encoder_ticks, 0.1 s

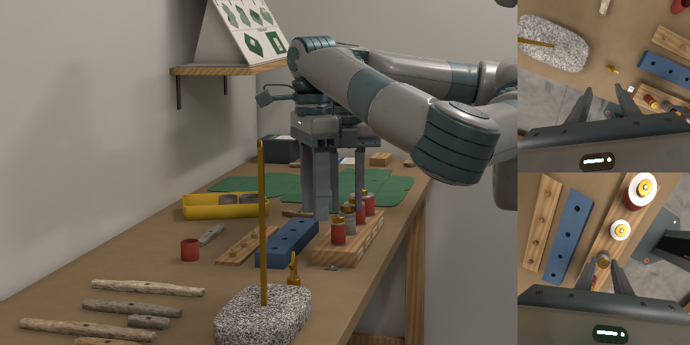R joints 100 -10 -87 98 100 -90 -1, 405 203 892, 0 0 -100, -94 -33 0, 35. L joints 106 83 -84 125 -75 107 -104, 405 462 943, 0 0 -100, 53 -85 0, 55. Torso joints 558. Base. Camera 47 1859 1290, 31 -93 -19, -95 -31 -2
3186,1929,1061,3160,3184,1024,2041,35,3251,2991,1096,3470,1190,3263,866,55,558,0,0,2048

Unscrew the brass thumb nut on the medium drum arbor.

3207,1930,1041,3160,3202,1050,2478,35,3251,2991,1096,3470,1190,3263,866,55,558,0,0,2048
